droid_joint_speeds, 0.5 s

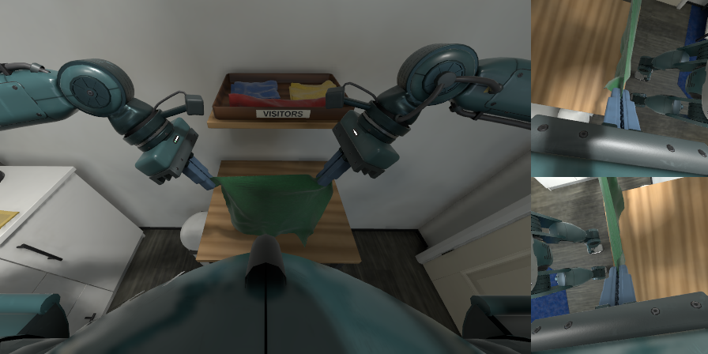R joints 104 57 -91 127 -67 71 -24, 346 -118 330, -2 42 -91, 100 4 0, 2. L joints 105 59 -95 128 113 -67 -24, 344 118 318, -2 -46 -89, -100 1 1, 2. Torso joints 430. Base. Head 0 48. Camera 108 0 596, 67 0 -74, 0 -100 0

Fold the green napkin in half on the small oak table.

[-0.01, 0.04, -0.01, 0.05, -0.06, -0.03, 0.08, 0.97, 0.04, -0.04, 0.01, -0.01, -0.01, -0.05, 0.07, 0.97, 0.000, 0.000, 0.000, 0.000, 0.00, 0.00]
